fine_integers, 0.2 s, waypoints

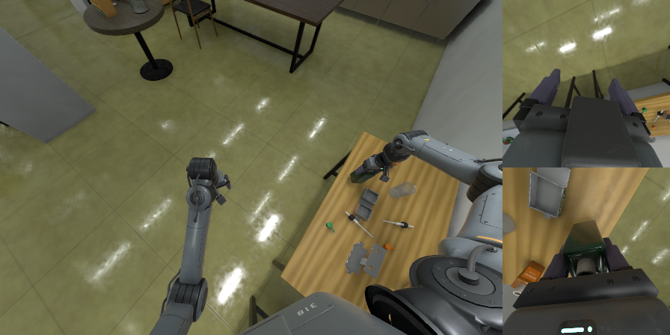R 307 -694 848, 0 0 -100, 44 90 0, 61. L 462 31 978, 0 0 -100, 0 -100 0, 94. Camera 216 -23 1641, 39 -16 -91, -38 -92 0
30694,-69371,84778,7091,30587,3,6088,46207,3107,97781,31401,11,26,9400

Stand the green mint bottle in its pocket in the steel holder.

28821,-69752,85374,4650,31057,7,5800,46196,3106,97752,31406,16,27,9400
